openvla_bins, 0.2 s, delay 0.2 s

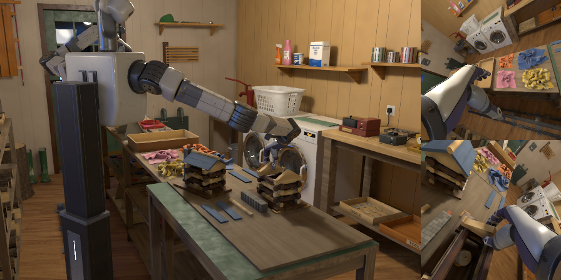R 280 117 1753, 0 97 26, -44 -24 87, 23, tips 16 27 125, 24 66 125, 7 65 125, -10 43 56, -22 41 51. L -452 -405 2029, 0 97 23, -58 19 -79, 96, tips 15 12 123, 21 -106 124, 4 -106 125, -13 -107 122, -28 -104 102. Base. Camera 685, 0 -97 -23

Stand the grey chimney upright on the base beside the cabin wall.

128 128 128 128 128 128 119 129 129 128 128 128 128 128 128 128 128 128 128 128 128 129 128 128 128 128 128 128 255 128 128 128 128 128 128 128 128 128 128 128 128 128 128 128 128 128 128
